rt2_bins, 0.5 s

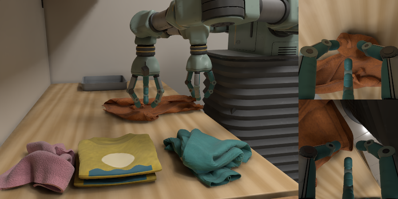R 293 50 57, -7 0 -100, -50 87 3, 34, tips 0 -25 147, 22 13 146, -22 12 146. L 508 132 62, 0 0 -100, 94 33 0, 39, tips 0 27 147, 24 -13 147, -24 -14 147. Base. Camera 659 992 289, -18 -95 -24, -98 19 0

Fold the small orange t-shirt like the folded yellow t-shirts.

0 129 129 125 128 130 126 191 128 127 128 129 128 128 127 128 128 128 127 125 128 128 128 188 128 128 128 127 128 128 128 128 128 128 128 128
